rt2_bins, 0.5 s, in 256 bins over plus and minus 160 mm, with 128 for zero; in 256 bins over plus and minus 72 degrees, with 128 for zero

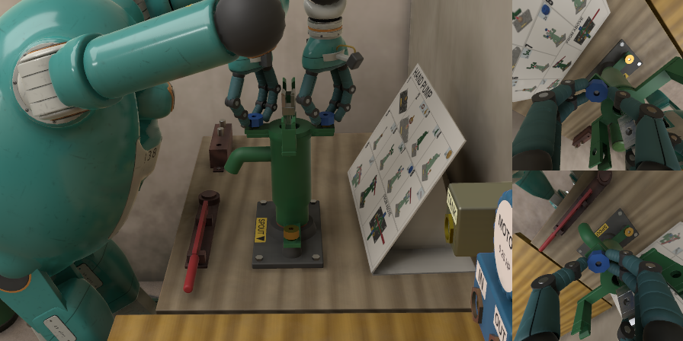R 339 -19 254, 0 1 -100, 64 77 1, 25, tips 0 -22 145, 12 19 146, -12 21 147. L 468 -18 253, 0 1 -100, -76 -65 -1, 25, tips 0 22 145, 12 -21 147, -12 -19 147. Base. Camera 437 -1281 757, -7 90 -44, 100 6 -4

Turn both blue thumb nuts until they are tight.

0 128 128 128 127 127 162 177 128 123 128 128 135 128 128 133 128 128 128 128 128 128 162 177 128 133 128 128 123 128 128 121 128 128 128 128
